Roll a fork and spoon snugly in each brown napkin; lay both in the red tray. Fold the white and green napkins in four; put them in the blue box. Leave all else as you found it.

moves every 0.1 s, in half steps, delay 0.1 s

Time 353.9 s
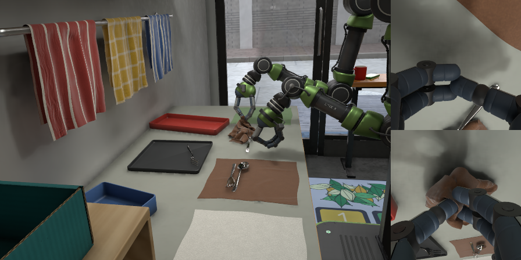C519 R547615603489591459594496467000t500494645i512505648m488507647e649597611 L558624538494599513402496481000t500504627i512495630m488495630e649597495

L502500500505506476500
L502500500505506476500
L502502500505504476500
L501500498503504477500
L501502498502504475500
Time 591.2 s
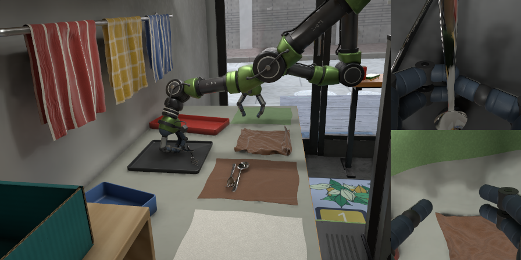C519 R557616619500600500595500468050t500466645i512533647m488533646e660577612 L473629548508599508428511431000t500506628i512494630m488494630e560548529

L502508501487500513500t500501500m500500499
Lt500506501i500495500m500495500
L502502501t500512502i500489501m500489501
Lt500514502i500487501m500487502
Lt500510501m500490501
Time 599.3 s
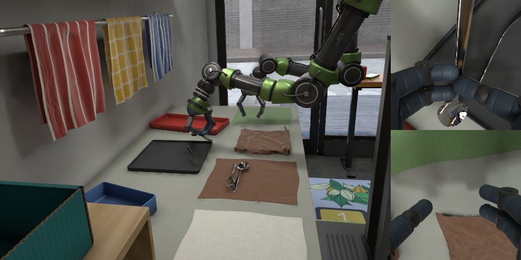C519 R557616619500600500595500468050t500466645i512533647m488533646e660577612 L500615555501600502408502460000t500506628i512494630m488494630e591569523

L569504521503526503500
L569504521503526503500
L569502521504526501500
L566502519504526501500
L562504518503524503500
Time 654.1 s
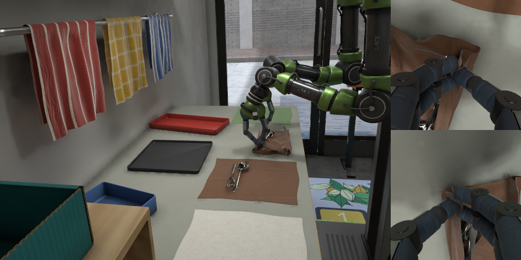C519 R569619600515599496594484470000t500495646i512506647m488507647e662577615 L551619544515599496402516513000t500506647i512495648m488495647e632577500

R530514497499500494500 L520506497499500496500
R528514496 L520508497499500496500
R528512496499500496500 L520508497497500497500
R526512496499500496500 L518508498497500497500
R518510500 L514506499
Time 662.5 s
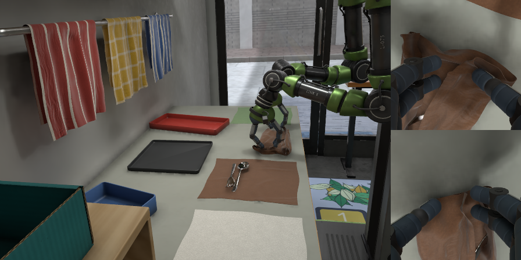C519 R580624596520598495593480470031t500476645i512523646m488523646e670575617 L560622542520598495403520513032t500526646i512477647m488477646e637576496

R506484501502500510500t500505499i500496499m500496499 L516492498502500510500
R506482501501500512500m500496499 L516492498502500510500
R504488501t500498501i500501501m500502501 L512494499502500508500
R502494501m500503501
hold
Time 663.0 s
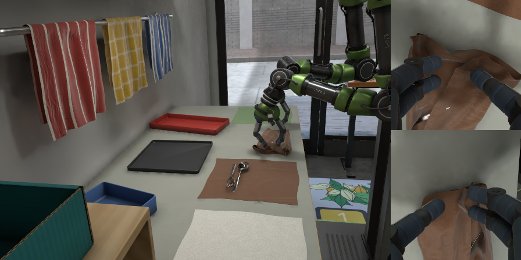C519 R581620596514599497594486470025t500479645i512521646m488521646e673574619 L563621541514599497402514513030t500524646i512477647m488477646e641575493

hold
hold
hold
R501500504
R501492504e484494504 L502492501e513488501
R501474504e484476504 L503474503e513470501
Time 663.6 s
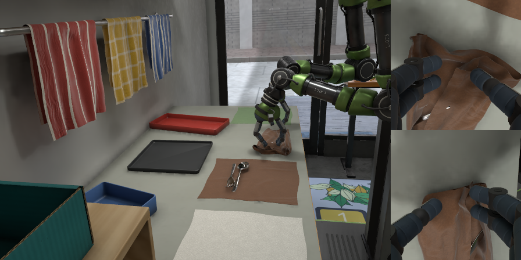C519 R581620596513599496594486470030t500476645i512523646m488523647e673574619 L563621541513599497402514513030t500524646i512477647m488477646e642575492

R501458504e484460504 L501456504e513454501
R503446503e482452504 L503446503e511446502
R503448503e482450504 L502446501e513444501
R503456503e484454504 L502456501e513448501
Re484470504 Le513464501
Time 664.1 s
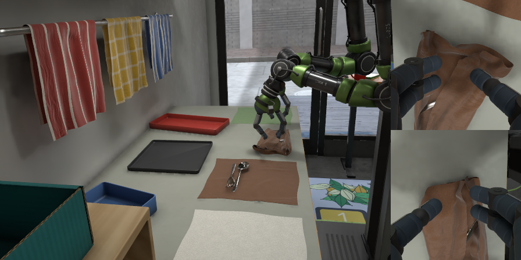C519 R581611596513599496594486470030t500476645i512523646m488523647e674566619 L563612541513599497402514513030t500524646i512477647m488477646e641567492

hold
hold
hold
R511512493501498506500t500496500i500504500m500504500 L516510498501502506500t500504500i500496500m500496501
R521522483502498510500 L532522495502504510500t500505500i500495500m500495501
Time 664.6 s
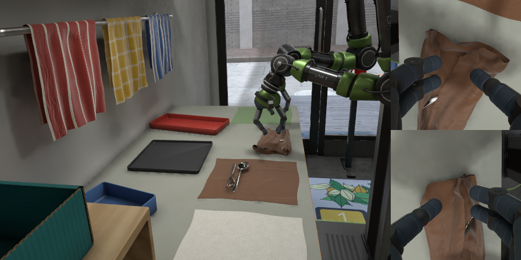C519 R581608596513599496594486470030t500476645i512523646m488523647e674562619 L563609541514599497402514513030t500524646i512477647m488477646e642563492

R531532474503496514500t500496500 L545530489503504514500m500495500
R535534473504496516500 L551532488504504516500
R535536473504496516500 L551534488504504516500
R533536474504496516500 L549534488504504516500
R523534482 L535534494
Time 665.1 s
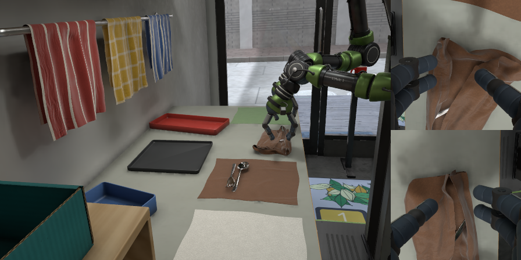C519 R587614590504600500596496472038t500472646i512527647m488527647e679560626 L571615538503600499401504516040t500529646i512472647m488472646e650559482

R512530491 L520532497501502506500
R506528499 L511532502
R502526501 L505530503
R500526502 L505530503
R500526502 L505530503
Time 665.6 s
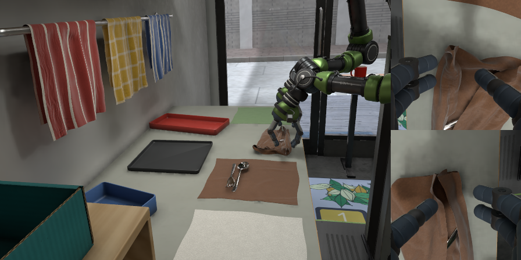C519 R589619588500600501596500473038t500472646i512527647m488527647e681558631 L574621537500600500401500517040t500529646i512472647m488472646e653556476

R500526500 L505530503
R500524502 L505528505
R500518502 L503520505
hold
hold
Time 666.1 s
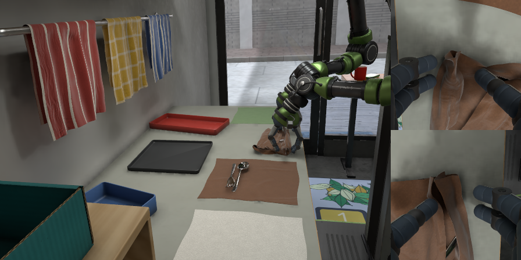C519 R589624588500600501596500473038t500472646i512527647m488527647e680559630 L574626537500600500401500517040t500529646i512472647m488472646e652556477

R501504504
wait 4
R499502502
R497502503
hold
hold
hold
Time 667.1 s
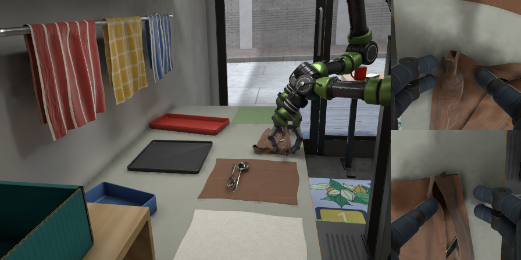C519 R589625588500600501596500473038t500472646i512527647m488527647e680559630 L574626537500600500401500517040t500529646i512472647m488472646e652556477

Rt500504500i500496500m500496500 L505502503t500495500i500505500m500504500
R502504501t500505500i500495500m500495500 Lt500494500i500506500m500505500
Rt500505500m500495500 L507502503
R504502501t500505500i500495500m500495500 L507502503t500494500i500506500m500505500
R504502501t500505500i500495500m500495500 L507502503t500494500i500506500m500505500
Rt500505500i500495500m500495500 L507502503t500494500i500506500
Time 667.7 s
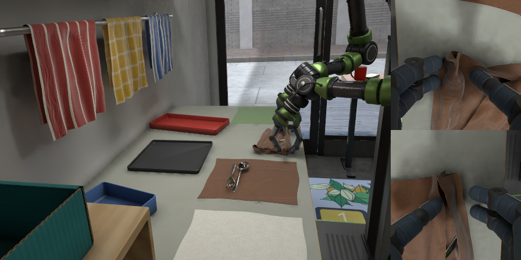C519 R589625587500600501596500473028t500477646i512522647m488522647e680559631 L575626537500600500401500517028t500523646i512478647m488477646e652556476

R504502499t500505500i500495500m500495500 L507502503t500494500i500506500m500505500
Rt500505500i500495500m500495500 L507502504t500494500i500506500m500505500
Rt500505500i500495500m500495500 L507502504t500494500i500506500
R502502501t500505500i500495500m500495500 L507502503t500494500i500506500m500505500
R504502501t500505500i500495500m500495500 L507502503t500494499i500506499m500505500
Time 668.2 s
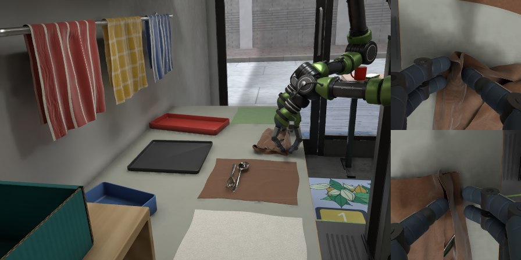C519 R590625587500600501596500473013t500484646i512515647m488515647e679559631 L576626537500600500402500517012t500514646i512486647m488483646e653556475

R504504499t500505500i500495500m500495500 L507502503t500494499i500506499
Rt500505500i500495500m500495500 L507502503t500494500i500506500m500505500
R502504500t500505500i500495500m500495500 L507502503i500505500m500505500
R502502501t500505500i500495500m500495500 Lt500496500i500505500m500505500
Rt500505500i500495500m500494500 Lt500495500i500506500m500505500
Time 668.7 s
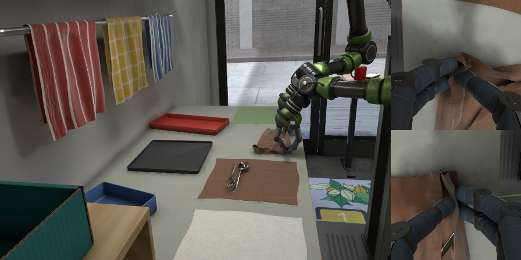C519 R590625586500600501596500473000t500492646i512508647m488508647e679559632 L576626536500600500402500517000t500506646i512493647m488490647e653555475

Rt500505500i500495500m500494500 Li500506499m500505500
R499500504t500504499i500496499m500496499 Lt500498499m500506500
R497494505t500508496i500494497m500493497 L501494504i500505498m500506499
R496486507t500514493i500489495m500489494 L499486504t500495498m500505499
R494480508t500517491i500487494m500486493 L497478505t500490496i500508496m500505497
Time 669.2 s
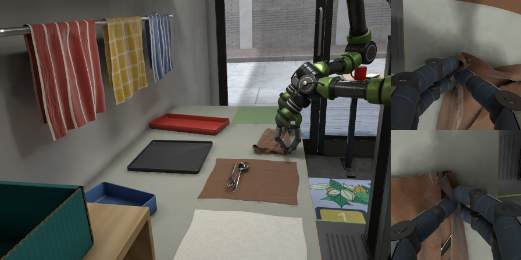C519 R591624586500600501596500473000t500493647i512506648m488506648e679559632 L576626536500600500402500517000t500507647i512495648m488494648e653555475

R492478508t500517492 L497476505t500485494i500511495m500508496
R492476508 L497476505t500482491i500514493m500511494
R492478508 L497478505
R494484508 L497484505
hold
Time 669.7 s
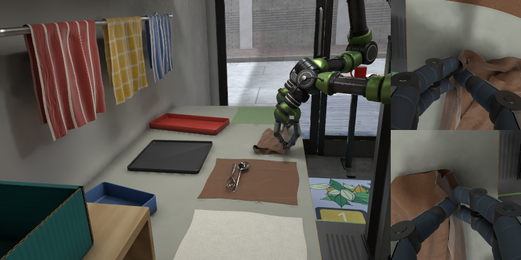C519 R589619587500600500596500473000t500494646i512505647m488506648e680559631 L575621537500600500401500517000t500506647i512495648m488494647e653555475

hold
hold
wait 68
R497496505500500502500 L499496504
R491490506 L495490505500500502500
R488486509501500504500 L491486506
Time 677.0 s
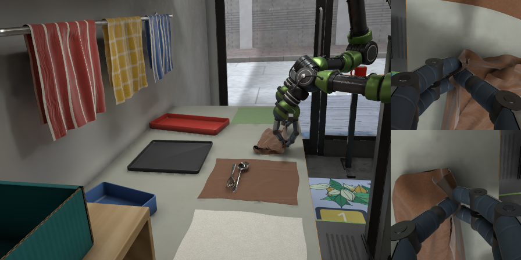C519 R588618587500600501596500473000t500494646i512505647m488506648e680559630 L575620537500600500402500517000t500506647i512495648m488494647e653556476

R486484510 L491484506499500504500
R486484510501500504500 L489484507
R488484509 L489484507499500504500
R488484509501500504500 L489484505
R486484510 L489484505501500504500
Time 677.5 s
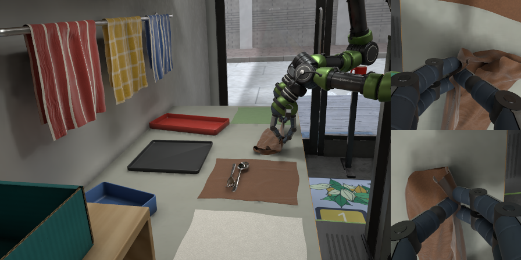C519 R585614589498600501596503473000t500494646i512505647m488506648e680559629 L572616537497600500402497517000t500506647i512495648m488494647e653556477

R486484510501500504500 L489484505
R486484510501500504500 L491484506501500504500
R488484511 L491484506
R486484511501500504500 L491484506
R486484511 L489484505500500502500
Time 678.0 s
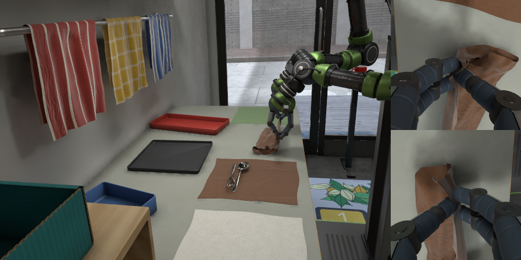C519 R582610590495600502596505473000t500494646i512505647m488506648e679559628 L569612538495600501402495517000t500506647i512495648m488494647e653556478

R488486509501500504500 L489484505501500504500
R492490508
hold
hold
hold
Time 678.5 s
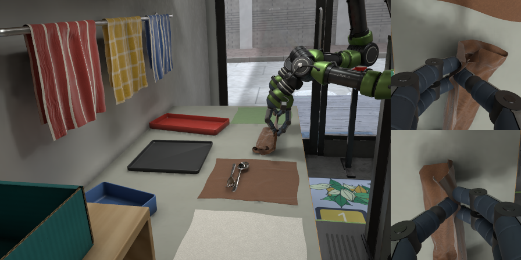C519 R580607590493600502596507473000t500494646i512505647m488506648e679560627 L567609538493600502402493517000t500506647i512495648m488494647e652557479

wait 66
R497500507 L499498502498500500500
R494496508500500502500 L493494504499500502500
R490492509 L489490507
R488490509501500504500 L489490507499500504500
R486490510 L489490507
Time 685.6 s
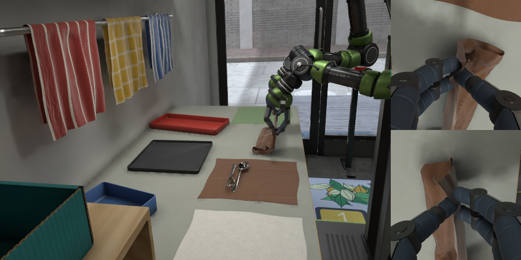C519 R579606591492600502596508473000t500494646i512505647m488506648e678560626 L566608539492600502402492517000t500506647i512495648m488494647e652557480

R486490510501500504500 L489490505501500504500
R488490509 L489490505
R487490507501500504500 L489490505501500504500
R487490507 L489490505
R486492510503500503500 L489490505499500504500
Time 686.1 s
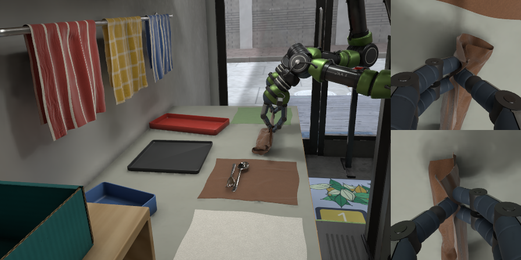C519 R576604591490599502596510473000t500494646i512505647m488506648e677560625 L563605539490599503402489517000t500506647i512495648m488494647e651558481

R486492510503500503500 L489488505
R486492510 L489488507499500504500
R488490509501500504500 L489488507
R488490509 L489490505
L493494504500500502500
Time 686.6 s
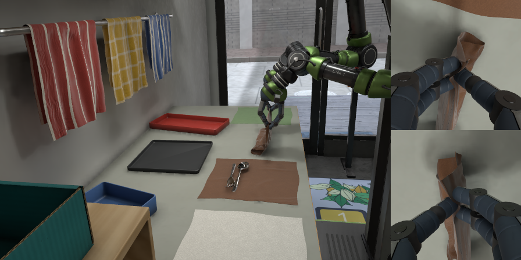C519 R573601592488599503595513473000t500494646i512505647m488506648e676561624 L560602540487599503402487517000t500506647i512495648m488494647e650559483

hold
hold
hold
hold
hold
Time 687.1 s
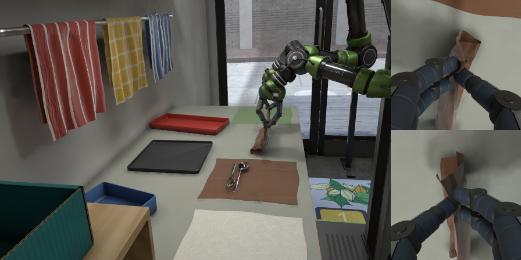C519 R572600593487599503595514473000t500494646i512505647m488506648e675561623 L559601540486599504402486517000t500506647i512495648m488494647e650559484

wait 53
R495498505500500502500 L497498503499500502500
R489494507501500504500 L493494504499500504500
R486490510501500506500 L487492505
R486490510501500506500 L487490505501500506500
R486490510501500506500 L485490508501500506500
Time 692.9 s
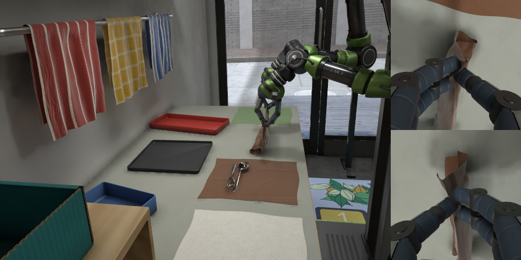C519 R570599593485599504595516473000t500494646i512505647m488506648e675561623 L557600541485599504403484517000t500506647i512495648m488494647e649559484

R484492510501500506500 L485490508501500506500
R480498511501500506500 L481496508499500506500
R478506511501500506500 L477504507499500506500
R474512510503500505500 L475510508
R474514510 L473514508501500504500
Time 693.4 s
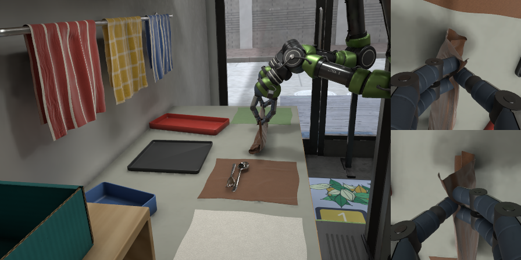C519 R566598594481598504594519473000t500494646i512505647m488506648e673562622 L553599542481598505403480517000t500506647i512495648m488494647e648560486

R472514511501500504500 L473514508501500504500
R474514512501500506500 L473514508501500506500
R474514512 L473514508
R476514512501500506500 L475514508499500504500
R482510510 L483510506499500504500
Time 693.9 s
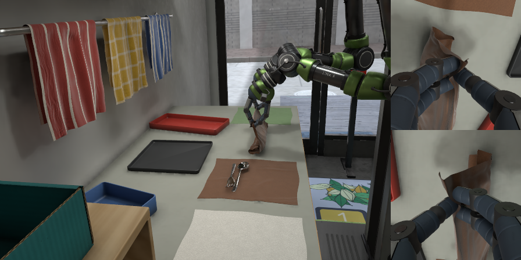C519 R560600595478597506594523474000t500494646i512505647m488506648e671563620 L547601543478597506404477516000t500506647i512495648m488494647e646561489

hold
L499504502
hold
hold
hold
hold
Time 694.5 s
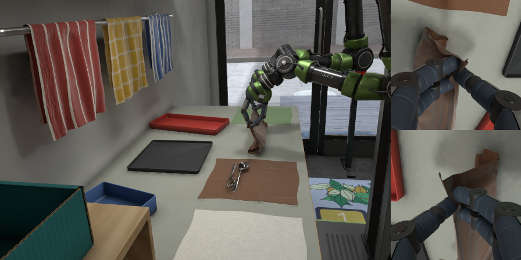C519 R558601596476597506593525474000t500494646i512505647m488506648e670563619 L545602544476597506404475516000t500506647i512495648m488494647e645562490

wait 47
R496510507 L497508503500500498500
R488516509500500498500 L489514505
R482520510499500496500 L481520507499500496500
R478520509 L479520507
R478520509499500496500 L477520507
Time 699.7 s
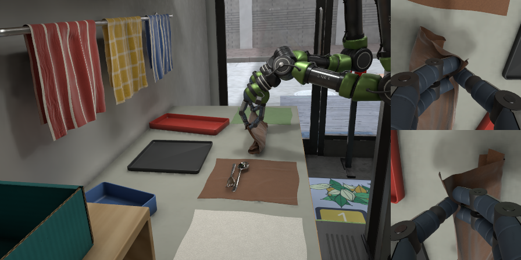C519 R556603597477597505594523474000t500494646i512505647m488506648e668563618 L542604544477597506404477516000t500506647i512495648m488494647e643562492

R478520511 L479520507498500499500
R478520511 L480520509497500497500
R478520511501500496500 L479522507
R482524510 L481524507499500496500
R483528508499500494500 L483526506499500494500
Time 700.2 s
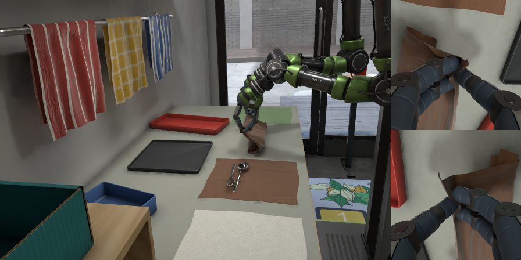C519 R551607598480598505594521473000t500494646i512505647m488506648e663564616 L538608546479598505404479517000t500506647i512495648m488494647e639563495

R483530508499500494500 L485528506498500492500
R485530508498500492500 L487530505498500492500
R486530510498500492500 L487530505496500493500
R486530510498500492500 L487530505496500493500
R485530508498500492500 L487530505496500493500
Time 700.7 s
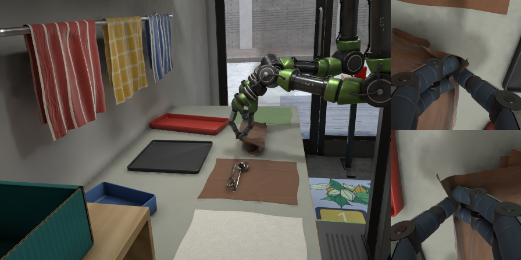C519 R547612599484599504595516473000t500494646i512505647m488506648e658565614 L534613547484599504403484517000t500506647i512495648m488494647e635564499

R485530508498500492500 L486530503498500492500
R489530507498500492500 L490528502499500494500
R493530506498500492500 L493528504499500494500
R495530505498500492500 L497528503498500492500
R497528507499500494500 L499526502498500492500
